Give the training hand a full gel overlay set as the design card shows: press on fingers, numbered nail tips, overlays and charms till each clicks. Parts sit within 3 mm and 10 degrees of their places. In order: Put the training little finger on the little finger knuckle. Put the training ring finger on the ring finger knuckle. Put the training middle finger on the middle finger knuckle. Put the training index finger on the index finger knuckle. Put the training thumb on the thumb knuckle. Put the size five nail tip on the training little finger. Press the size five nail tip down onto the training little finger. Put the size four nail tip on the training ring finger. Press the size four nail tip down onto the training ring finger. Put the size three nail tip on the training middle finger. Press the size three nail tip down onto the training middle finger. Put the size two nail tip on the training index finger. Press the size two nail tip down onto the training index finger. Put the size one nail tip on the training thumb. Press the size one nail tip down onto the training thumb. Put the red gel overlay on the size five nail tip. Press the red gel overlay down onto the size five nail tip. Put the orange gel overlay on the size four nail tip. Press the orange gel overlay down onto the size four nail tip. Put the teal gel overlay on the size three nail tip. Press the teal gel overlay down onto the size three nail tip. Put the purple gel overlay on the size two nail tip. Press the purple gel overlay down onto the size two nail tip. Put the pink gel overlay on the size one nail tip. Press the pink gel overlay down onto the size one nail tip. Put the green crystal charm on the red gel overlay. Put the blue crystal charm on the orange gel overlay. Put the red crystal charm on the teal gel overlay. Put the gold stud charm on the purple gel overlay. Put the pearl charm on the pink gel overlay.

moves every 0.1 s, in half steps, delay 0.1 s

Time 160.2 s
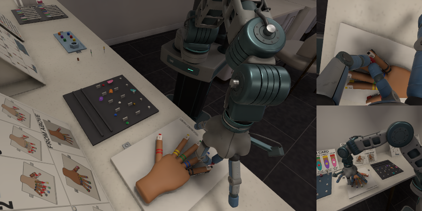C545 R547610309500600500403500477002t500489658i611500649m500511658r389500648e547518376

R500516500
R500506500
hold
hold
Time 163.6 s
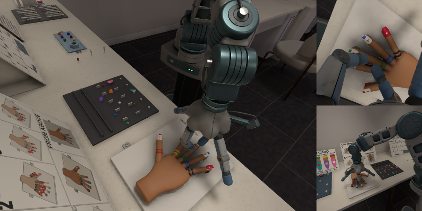C545 R535607323500600499412500453014t500485657i624500638m500517658r376500638e540509387

R407494585503456499500
R408496583503456499500
R406498584502456501500
R407498582502456501500
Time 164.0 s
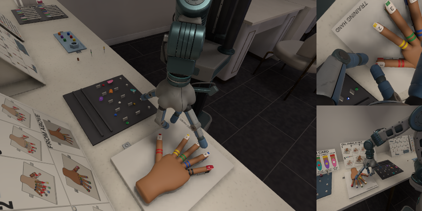C545 R516605341501600499431500427012t500485657i624500638m500516658r376500638e529503401

R408500583502456501500
R407500585502458501500
R407502585502458501500
R408504583502456501500
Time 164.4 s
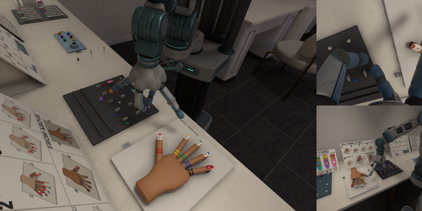C545 R497605358500600499458499409012t500485657i624500638m500516658r376500638e520500414

R408506583502456501500
R410506581502458501500
R416508576500460500500
R426510568500464500500
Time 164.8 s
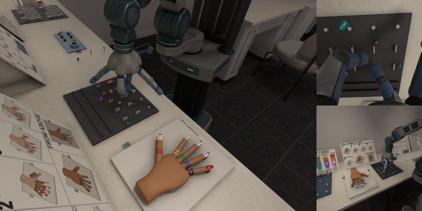C545 R477606376500600500488500401012t500485657i624500638m500516658r376500638e511499424

R438512557502470501500
R451512544502476501500
R466514530502484501500
R477514521500490500500
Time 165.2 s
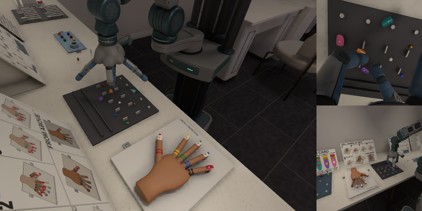C545 R464609388500600500511500401012t500485657i624500638m500516658r376500638e503499429

R489510509
hold
hold
hold
